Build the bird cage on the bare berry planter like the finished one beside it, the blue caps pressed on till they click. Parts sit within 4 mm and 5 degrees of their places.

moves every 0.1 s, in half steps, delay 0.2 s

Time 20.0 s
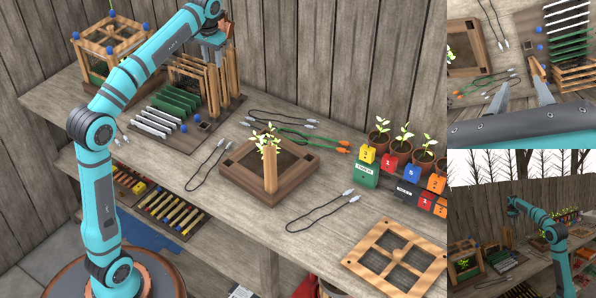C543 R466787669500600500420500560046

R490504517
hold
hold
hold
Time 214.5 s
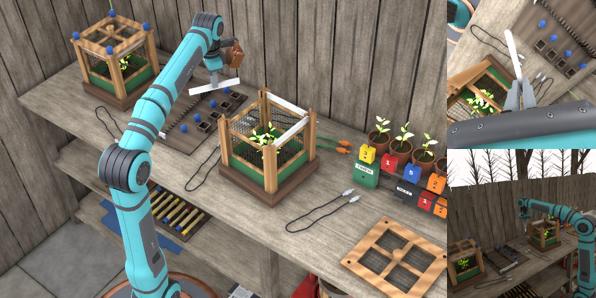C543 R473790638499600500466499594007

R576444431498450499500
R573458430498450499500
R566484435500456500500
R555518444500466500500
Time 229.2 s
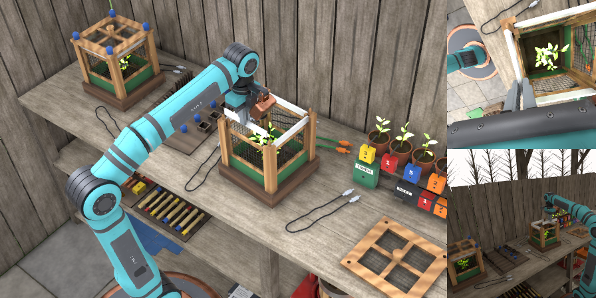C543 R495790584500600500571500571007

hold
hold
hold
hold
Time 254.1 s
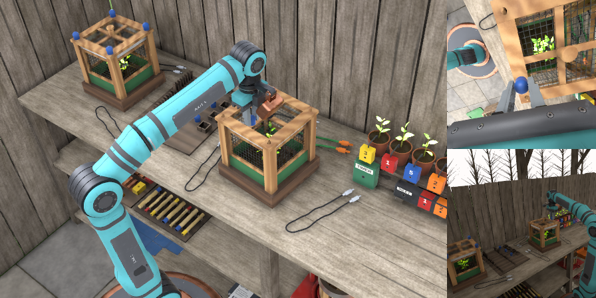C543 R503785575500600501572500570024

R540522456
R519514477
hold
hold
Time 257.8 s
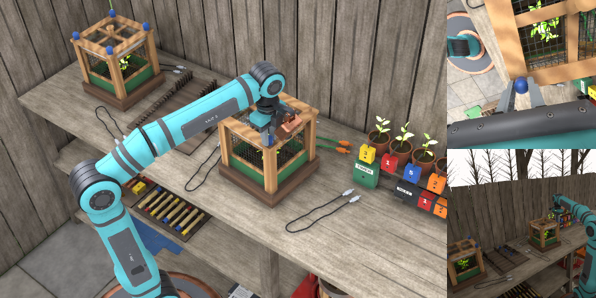C543 R512794566500600500572500570024

hold
hold
R499490499
R499476499
R497450500
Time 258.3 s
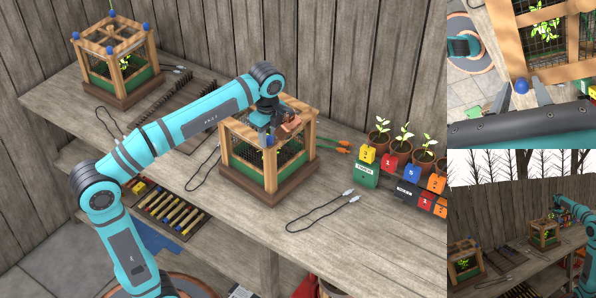C543 R512794566500600500572500570040

R494420506
R482402521
R461410551
R440436582
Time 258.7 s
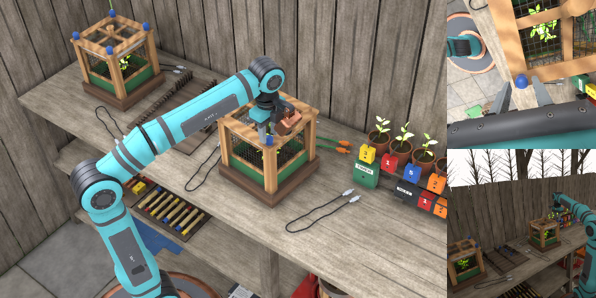C543 R511786567500600500572500570040

R424468604
R417492614
R413508616
R413520616
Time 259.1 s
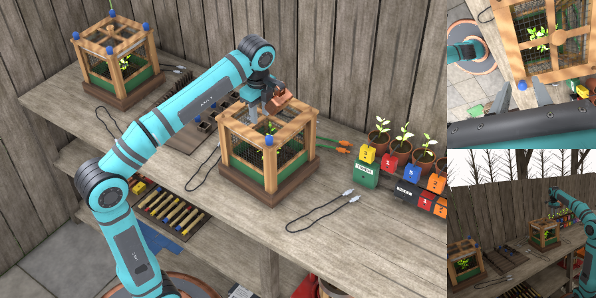C543 R503776579500600500572500570040

R414528617
R416532619
R417538617
R420542617
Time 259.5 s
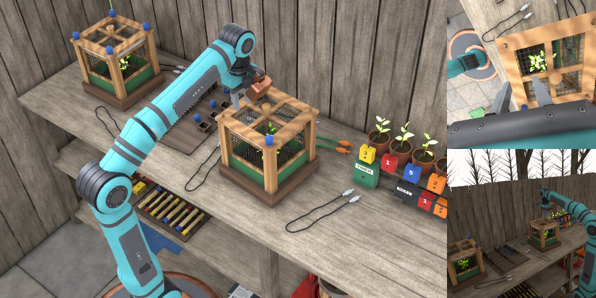C543 R490779598500600499572500570040

R423550614
R427556616
R431566611
R435572610
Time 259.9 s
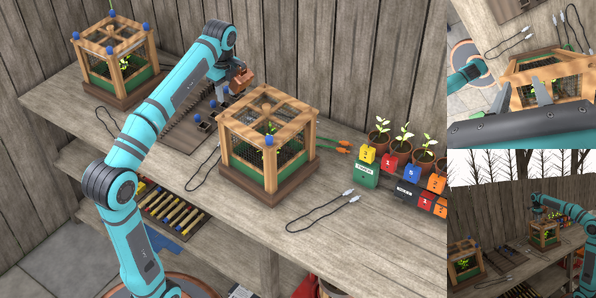C543 R478786616501600499572500570040

R438578607
R441582607
R442584606
R442584606
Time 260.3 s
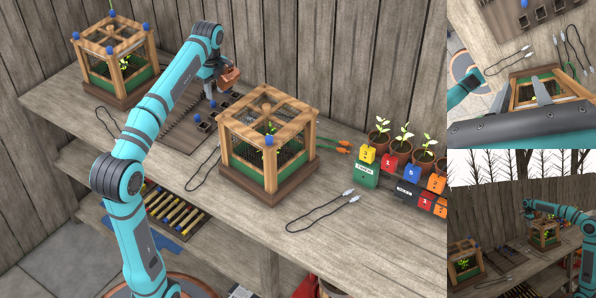C543 R467798634500600499572500570040

R442584606
R444584604
R444584604
R445588600
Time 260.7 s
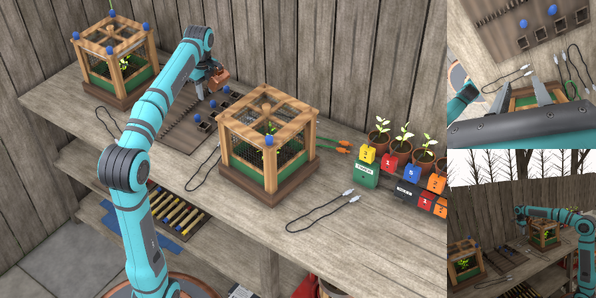C543 R460809649500600499572500570040

R448594594
R455602581
R464608566
R472604546
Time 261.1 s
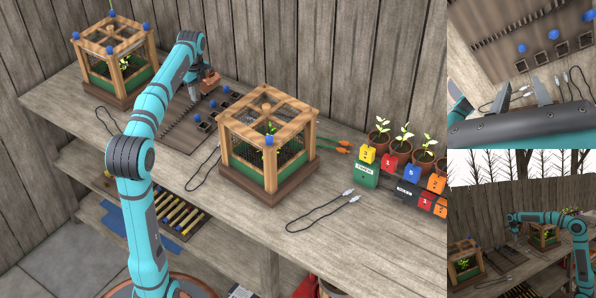C543 R451823665500600499572500570040

R485586527
R492562511
R497534503
hold
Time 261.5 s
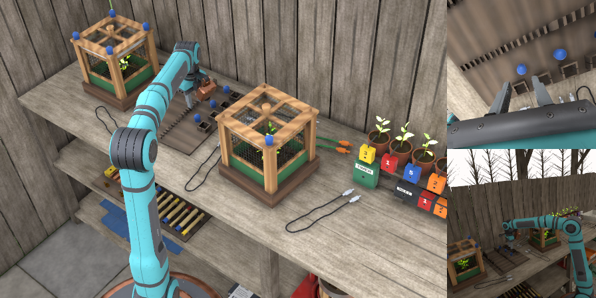C543 R446842675500600499572500570040

hold
hold
hold
hold
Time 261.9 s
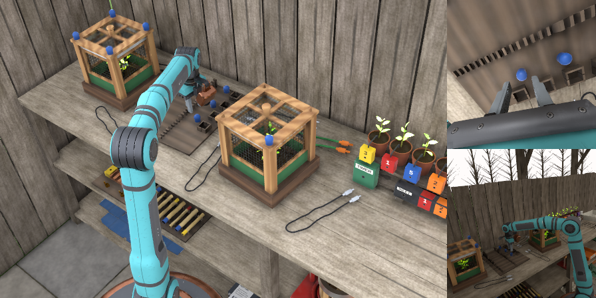C543 R446845675500600500572500570040

hold
R501496496
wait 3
R500512497
R503530497
R503552497
R503564497
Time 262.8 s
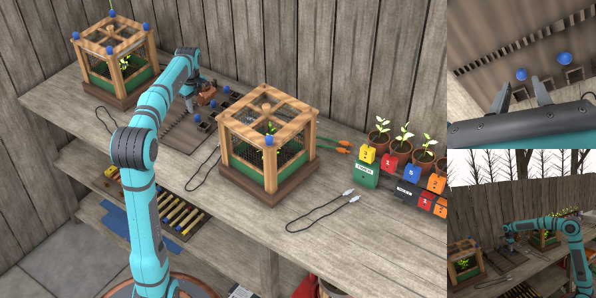C543 R446846675500600500572500570040

R500562497
R500550497
R500530497
hold
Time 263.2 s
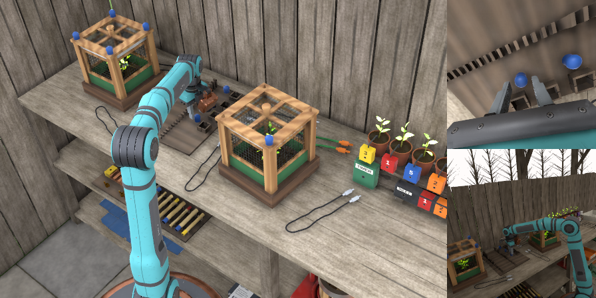C543 R446855675500600500572500570040

hold
hold
hold
R500498497500500500469
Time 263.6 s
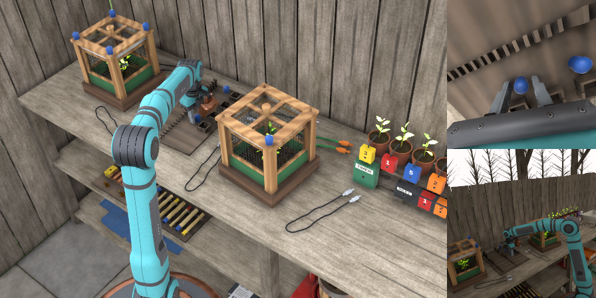C543 R446858675500600500572500570040

hold
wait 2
R500486497
R500466497
R507438493
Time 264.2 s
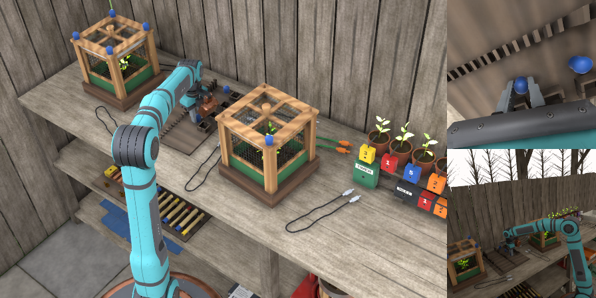C543 R446858675500600500572500570024

R521408481
R538386470
R553376457
R563374450
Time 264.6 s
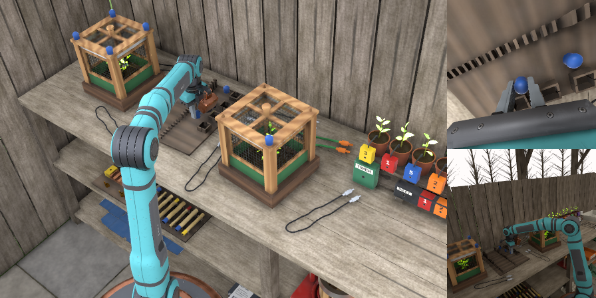C543 R448849674500600500572500570024

R569374447
R571374444
R573376442
R574378441
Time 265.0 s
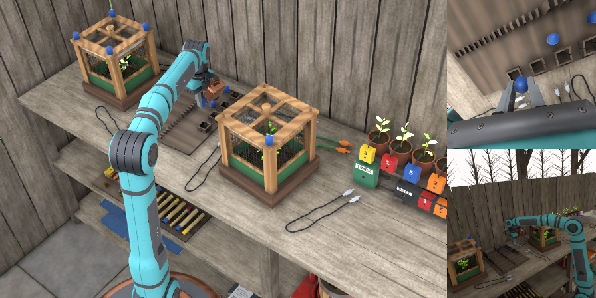C543 R457829666500600500572500570024

R576380440
R578382437
R582388435
R588394432
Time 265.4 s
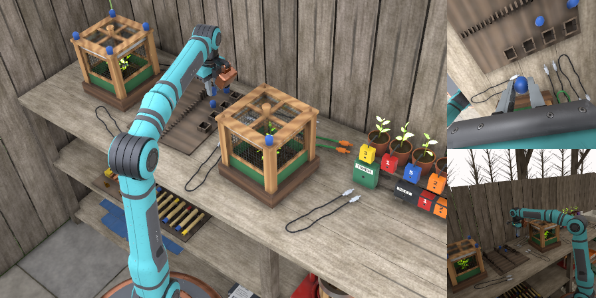C543 R469810658500600500572500570024

R594402429
R601412425
R605424421
R611438418
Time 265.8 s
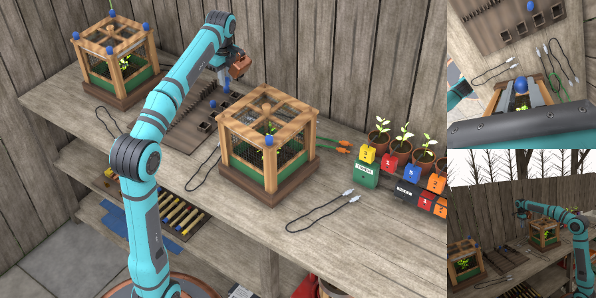C543 R483794647500600500572500570024

R615452414
R619466412
R620480411
R623490411
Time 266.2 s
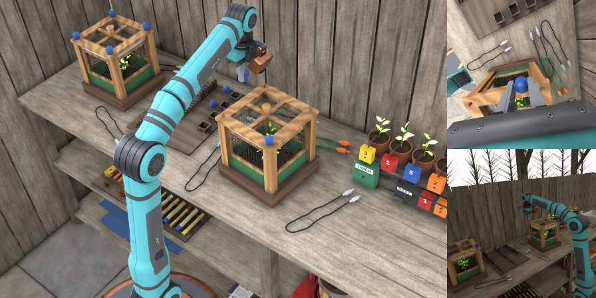C543 R498785636500600500572500570024

R623498411
R623504411
R623508411
R619514412
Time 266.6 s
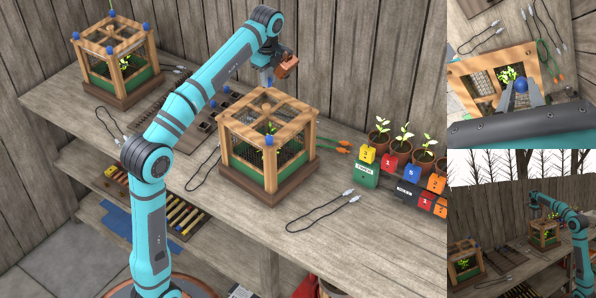C543 R520783621499600500572500570024

R613522418
R597528429
R573528445
R546522464
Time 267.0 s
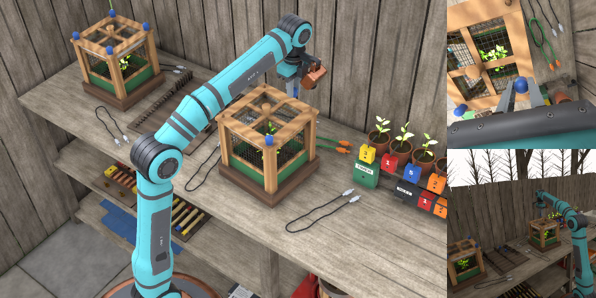C543 R539785607499600500572500570024

hold
hold
hold
hold
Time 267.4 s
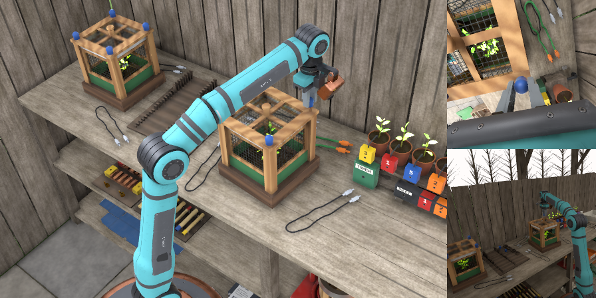C543 R547789602500600500572500570024

hold
hold
hold
R496498501
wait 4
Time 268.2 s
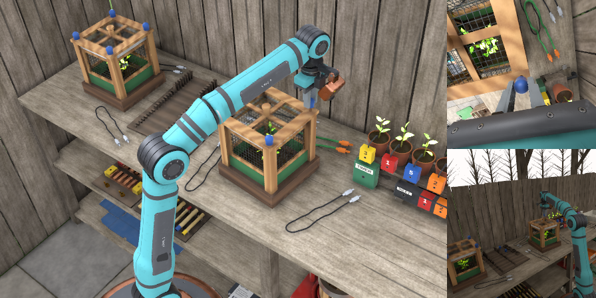C543 R547789602500600500572500570024

R496500499
R496502499
R496510499
R496516499
R497522500
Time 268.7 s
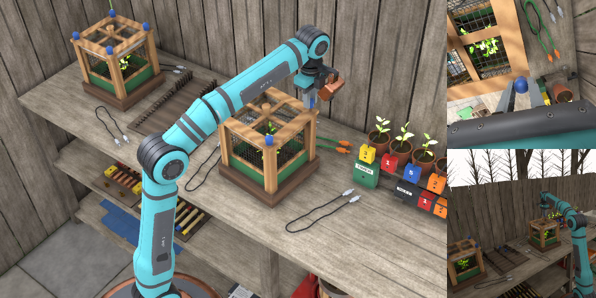C543 R547790602500600500572500570024

R497524500
R497524500
R497522500
R499520499
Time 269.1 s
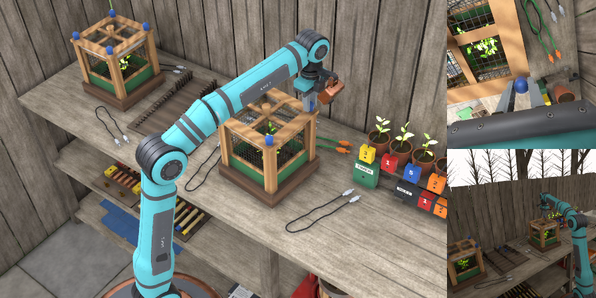C543 R547794602500600500572500570024

R500526500
R500526500
hold
R499514501
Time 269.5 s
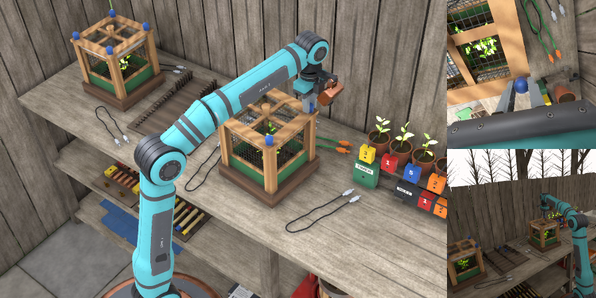C543 R547794601501600500572499570024

R499504501
R499502501
hold
hold
hold
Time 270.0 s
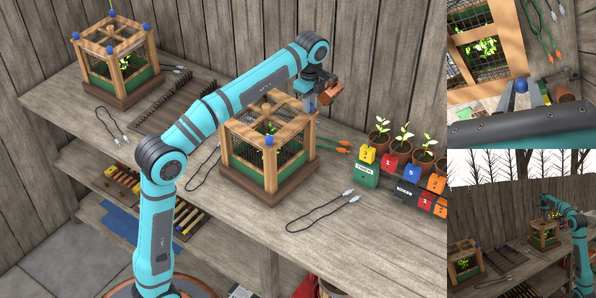C543 R547794602500600500572500570024

R496496499
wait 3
R497496500500500500516
hold
hold
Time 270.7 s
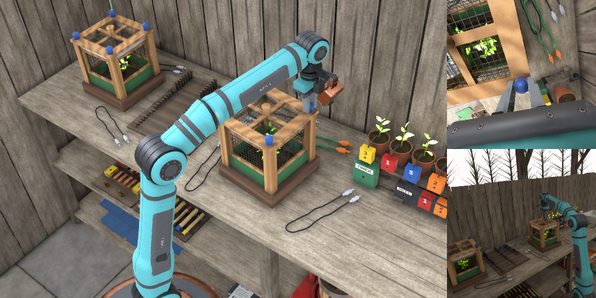C543 R547794602500600500572500570024

R499498499
R499492499
R497476497
R497452500
R494420506
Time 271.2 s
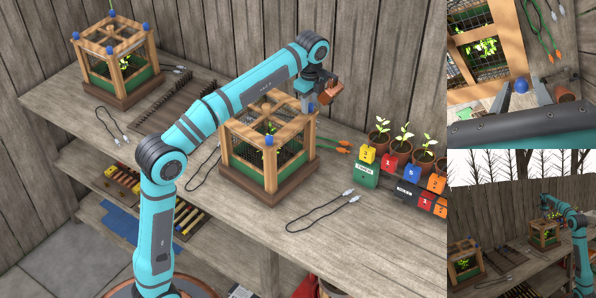C543 R547793602500600500572500570040

R489404526
R477416561
R465442597
R455474624
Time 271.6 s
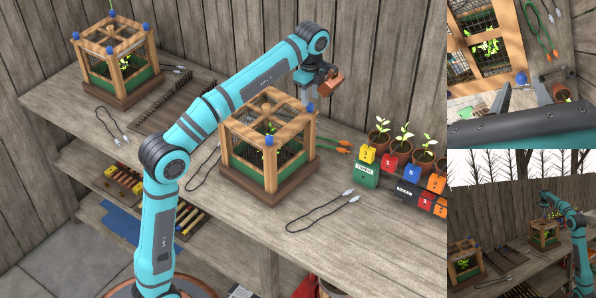C543 R547782603500600500572500570040

R450496635
R448510637
R445520634
R440528628
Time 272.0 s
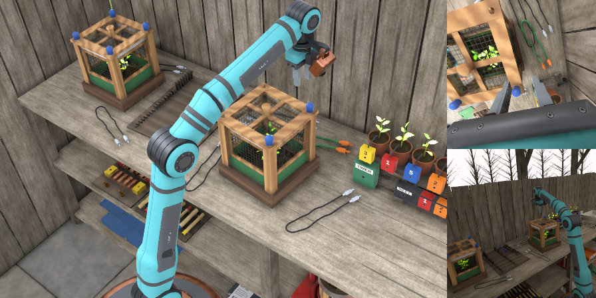C543 R540778622500600499572500570040

R434538623
R425546614
R418556607
R414564600
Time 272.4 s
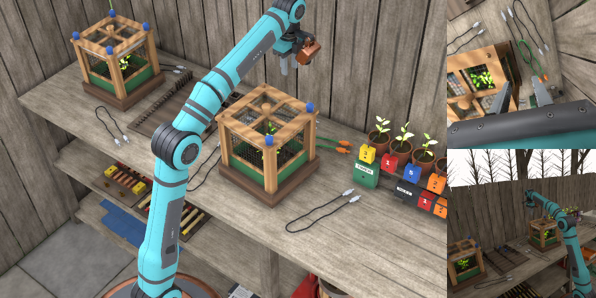C543 R531783643500600499572500570040

R409568590
R406572582
R405576575
R402580569
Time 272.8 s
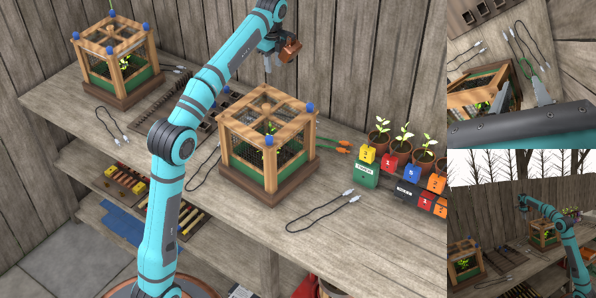C543 R520791657500600499572500570040

R401582565
R399584561
R399584558
R399584558
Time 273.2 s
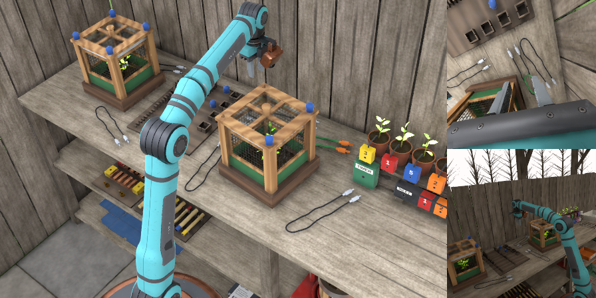C543 R503806670500600499572500570040

R399584558
R399584561
R401584560
R399584561
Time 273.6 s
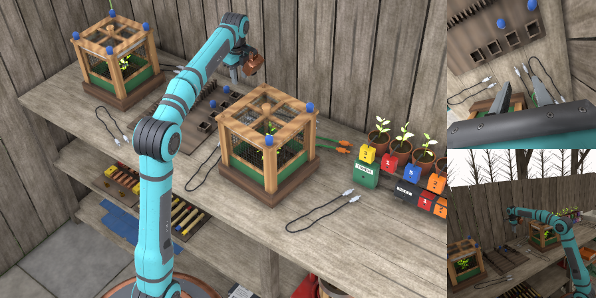C543 R487820680501600499572500570040

R402582558
R406580554
R419574547
R441564532
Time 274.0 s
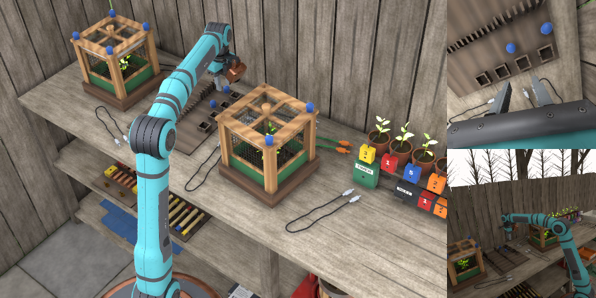C543 R471834690501600499572500570040

R464546520
R482526507
hold
hold
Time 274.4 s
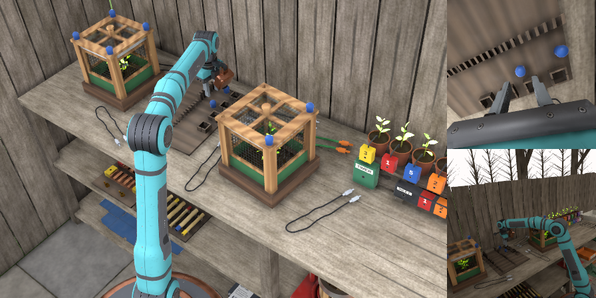C543 R461844695500600499572500570040

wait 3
R503496497
R504496496
hold
hold
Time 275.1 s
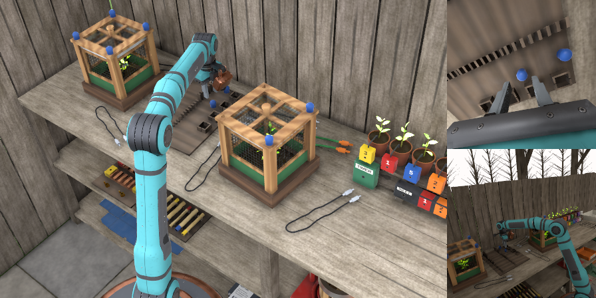C543 R461845696500600500572500570040

hold
R500500497
R501514496
R501532496
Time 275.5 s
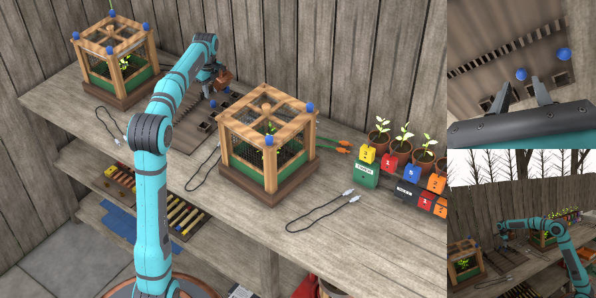C543 R461845696500600500572500570040

R501552496
R500562497
R500558497
R500548497
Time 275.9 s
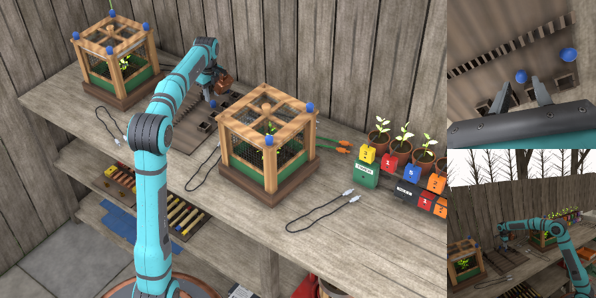C543 R461852695500600500572500570040

R500530497
hold
hold
hold
